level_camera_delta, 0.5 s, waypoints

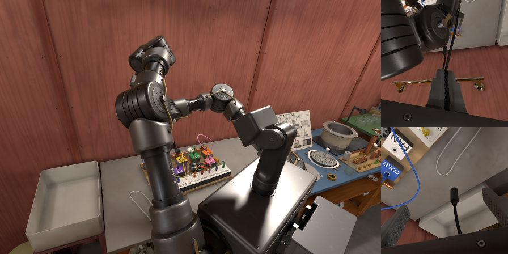R -155 659 789, -29 96 1, -4 0 -100, 110. L -143 372 798, 0 92 39, -100 -1 2, 3. Camera 922, 4 51 86, 100 -7 0

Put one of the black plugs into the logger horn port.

R487517500500500510465 L500500500500500500497
